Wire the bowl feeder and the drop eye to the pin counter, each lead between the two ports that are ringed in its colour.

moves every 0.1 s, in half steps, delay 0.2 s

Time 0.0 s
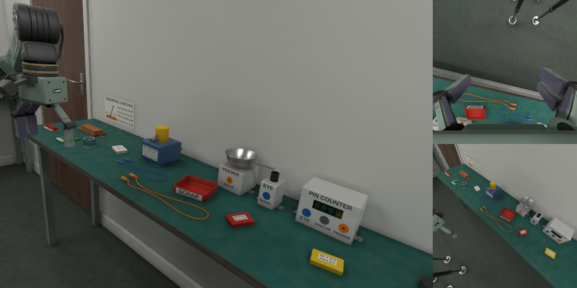C517 R411556393500600500407500538120e350530450

hold
B500499500
B502496500
B503492500
B505488500
B507484500
B508480500
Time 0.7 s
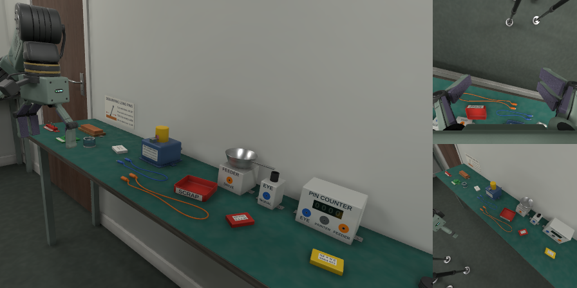C517 R413556393500600500407500538120e353530450

B510476500
B511473500
B512470500
B513468500
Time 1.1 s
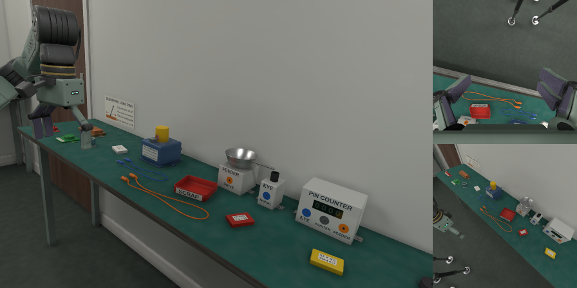C517 R424556393500600500407500538120e364530450

B514465499
B516462499
B517459500
B518458500
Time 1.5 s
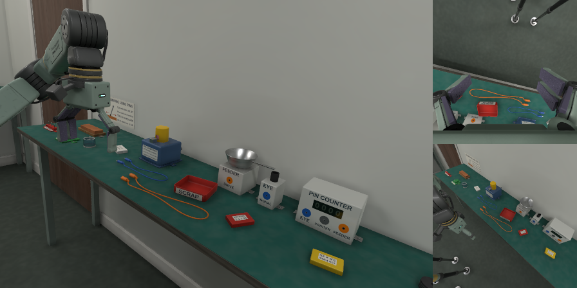C517 R441556393500600500407500538120e380530450

B517457500
B518456500
B518456500
B518456499
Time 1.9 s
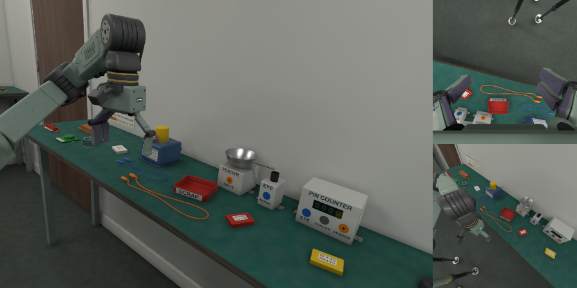C517 R458556393500600500407500538120e401530450

B518456500
B518455500
B517458500
B517458499
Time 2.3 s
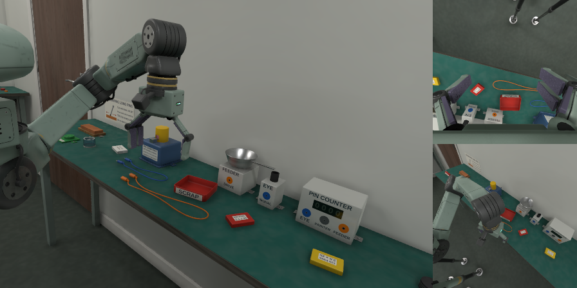C517 R479556393500600500407500538120e421530450

B517460500
B516462500
B515464500
B513467500
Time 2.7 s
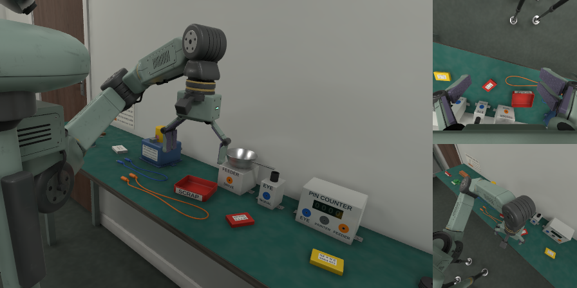C517 R499556393500600500407500538120e441530450

B512470500
B511473500
B510476499
B508480499
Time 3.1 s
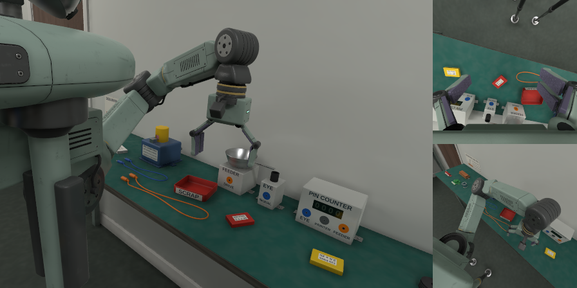C517 R514556393500600500407500538120e455530450

B507483500
B505487500
B504491500
B502495500
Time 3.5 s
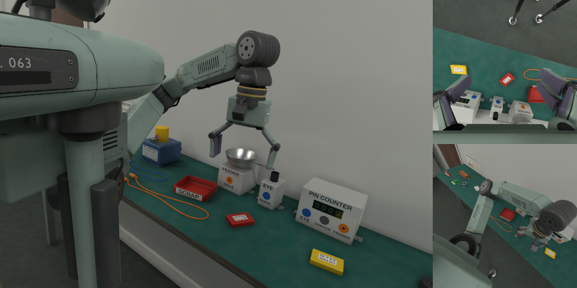C517 R523556392500600500408500538120e464530450

hold
hold
hold
hold
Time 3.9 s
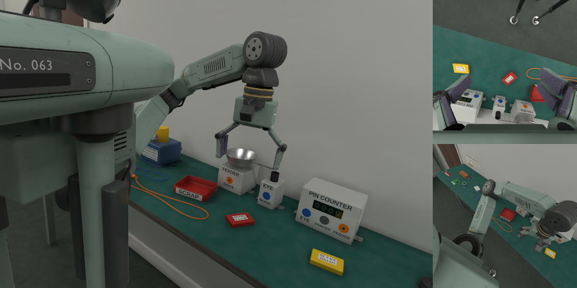C517 R525556392500600500408500538120e465530450

hold
R491502509500496500460
R479506522500494500460
R464512539500488500460
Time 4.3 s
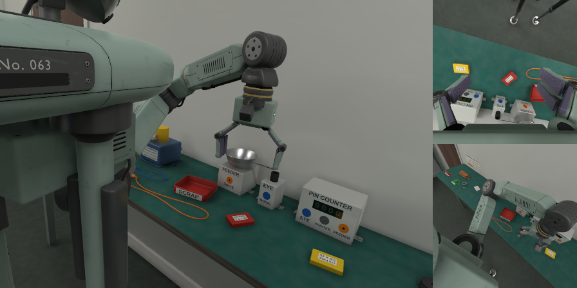C517 R524556393500600500407500537120e464530450

R450516554500482500460e425520520
R435520570500478500460e385510512
R422522584500474500460e362512504
R418524587500472500460e353510488
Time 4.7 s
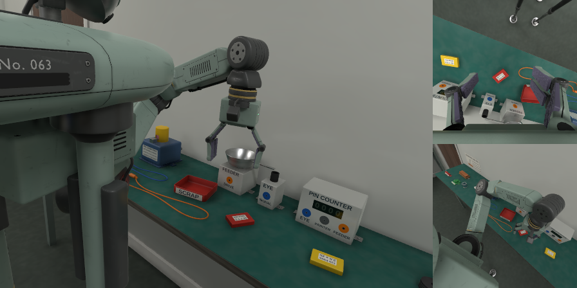C517 R512560407500600500403501523087e447534454

R419524586501472502460e357504473
R418524587501470502461e366506462
R416524588501470502500e371502448
R417526590501472502500e385512448
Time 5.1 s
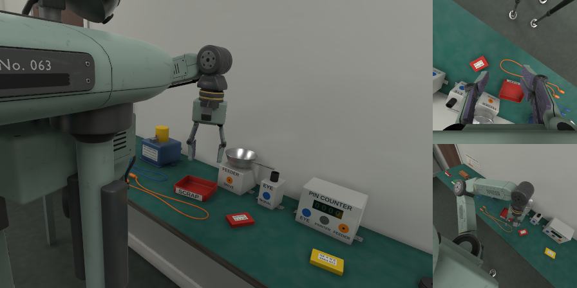C517 R496565423501600500400501504055e416536449

R420524588501472502500e399504440
R418526592500470500500e411506439
R418524587500472500500e426496435
R419526589501472502500e439500443
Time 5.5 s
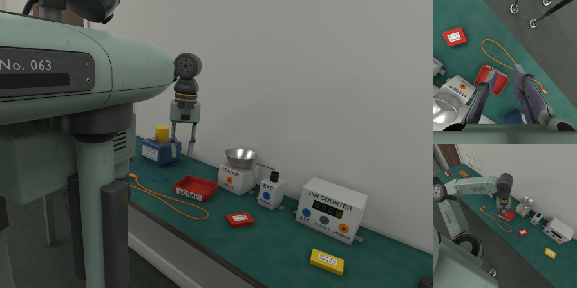C517 R478570443501600499402500482034e393538437

R417524590501470502500e452514458
R419524589501472502500e463520470
R420524588503472500500e470496462
R420524588503472500500e478490466
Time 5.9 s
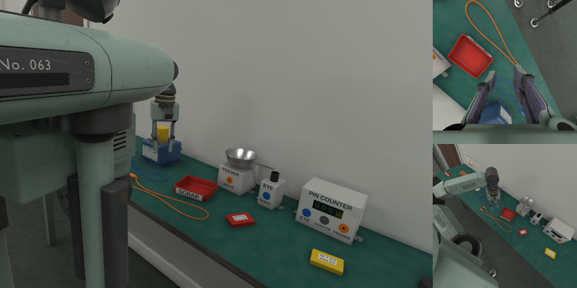C517 R458577464501600499409500459034e381541427

R418524592501470502500e484502482
R417526593501470502500
R420526590503472500500
R420526590503472500500
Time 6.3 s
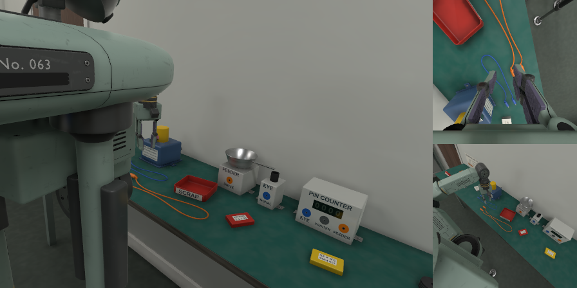C517 R440582483501600499420500440034e377541422

R421526589501472502500
R421526592502470503500
R424528590502472503500
R435532577503476500500
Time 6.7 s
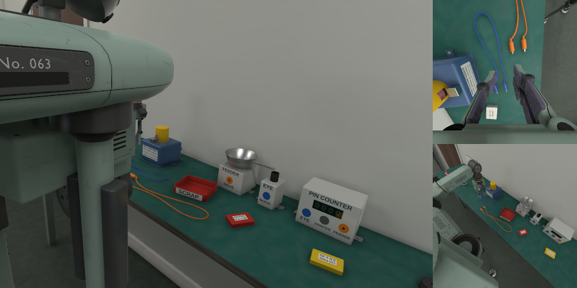C517 R422588503500600499434499425034e378545425

R450536561503482500500
R469534540501488502500
R489526518
R500514507503498500500
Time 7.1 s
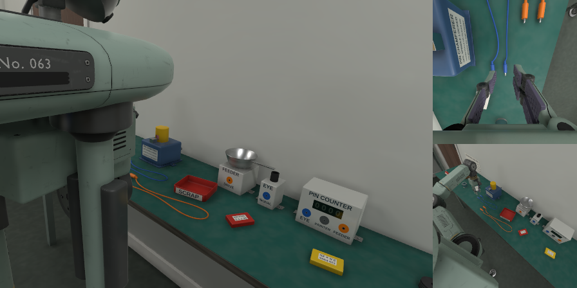C517 R412595513500600499444499417034e381549430

R502506503
hold
hold
R503500500
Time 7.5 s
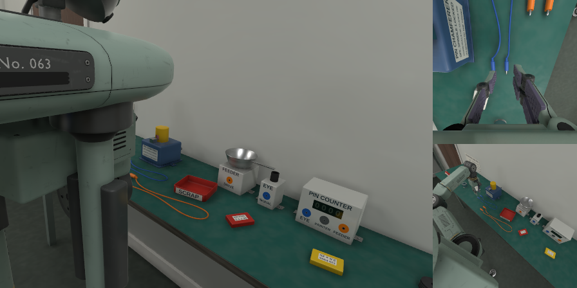C517 R412596514500600500444500417034e380550430

hold
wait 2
R500510497
R501522494
R502542493500498500500
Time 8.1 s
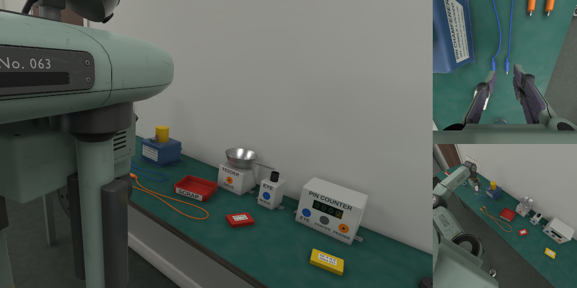C517 R412597513500600500444500417034e380551430

R504558492
R501564492500498500500
R501560494
R500544497
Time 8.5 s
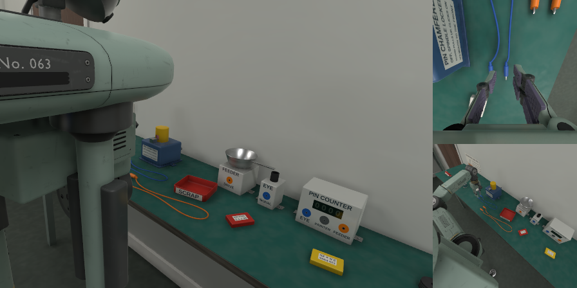C517 R413608512500600500445500416034e378556429

R500530500
R500514500
R500510500500500500490
R500510500500500500467
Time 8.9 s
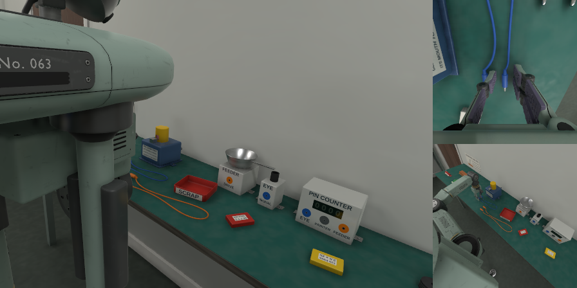C517 R413614512500600500445500416034e377559429

hold
hold
hold
hold
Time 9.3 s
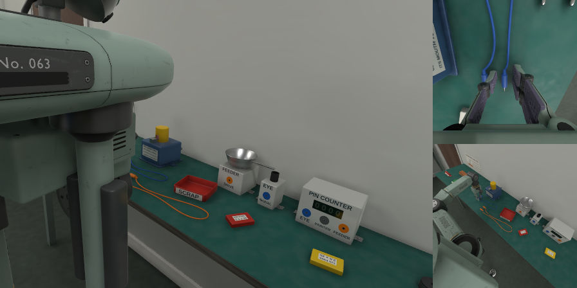C517 R412614511500600500445500416020e377559429

hold
hold
hold
hold
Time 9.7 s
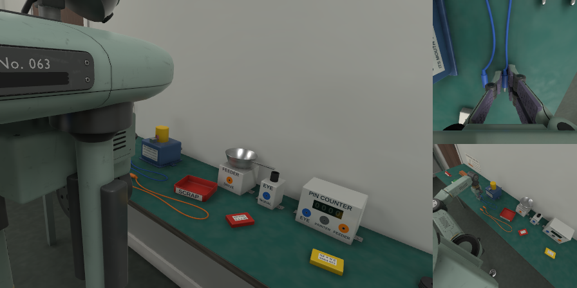C517 R412614511500600500445500416011e377559429

R501496502
R501480502
R502448499
R496424495500502500500
R485414483500506500500
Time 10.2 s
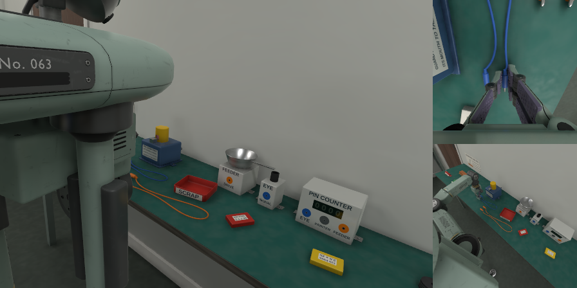C517 R413607511500600500445500416011e377556429

R481420464498512501500
R509450437498524501500
R545482415500534500500
R575500409500536500500
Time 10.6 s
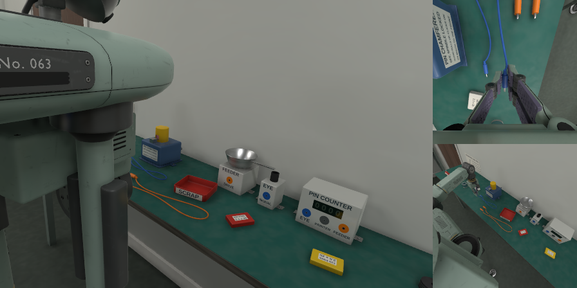C517 R413594501499600501435500424011e375549423

R590502417497534500500
R600502420497534500500
R600502423497534500500
R600502423497534500500
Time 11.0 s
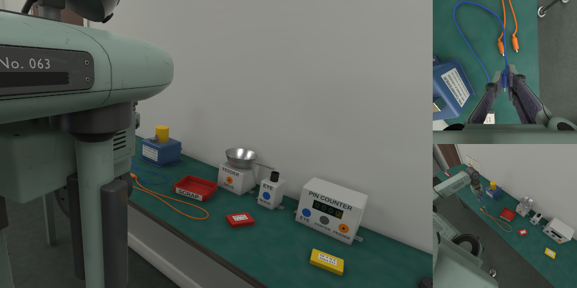C517 R429594486499600501419500441011e372548418

R601502424499532498500
R602502423498532497500
R602500423499534498500
R602500423499534498500
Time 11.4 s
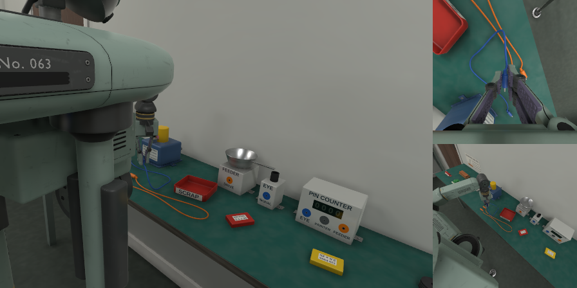C517 R450594469499600501408500462011e375547422

R601502421499534498500e546482546
R600502423499532498500
R601500424497532500500
R602500423497534500500
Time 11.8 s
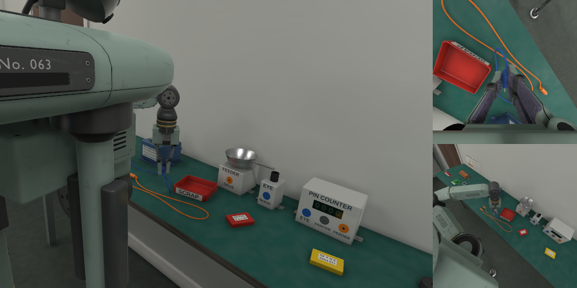C517 R471594453499600502401499486011e384543432

R601502424499534498500
R598500424499532498500
R601500421499532498500
R601500424499534498500e620508559
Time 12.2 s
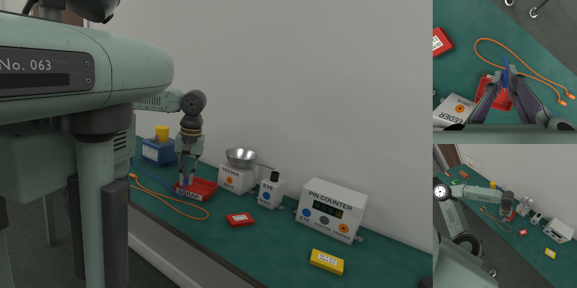C517 R495594434499600501401499513011e404538445

R601500424499534498500e630516554
R603502430499534498500e635502536
R605500444500536497500
R605500485500538497500
